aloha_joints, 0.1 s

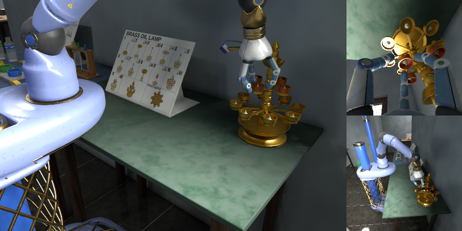R joints 70 46 28 77 -17 51 -22, 448 -464 200, 21 -9 -97, 92 -32 23, 50, tips 0 -33 147, 29 17 146, -28 17 147. Torso joints 588. Base. Camera -359 -763 500, 71 55 -44, 61 -79 0
[1.215, 0.795, 0.486, 1.336, -0.299, 0.884, -0.389, 0.35, 0.000, -0.033, 0.147, 0.029, 0.017, 0.146, -0.028, 0.017, 0.147, 0.588, 0.000, 0.000, 0.000]

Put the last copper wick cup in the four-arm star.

[1.241, 0.739, 0.500, 1.366, -0.279, 0.911, -0.402, 0.35, 0.000, -0.033, 0.147, 0.028, 0.017, 0.146, -0.028, 0.017, 0.147, 0.588, 0.000, 0.000, 0.000]
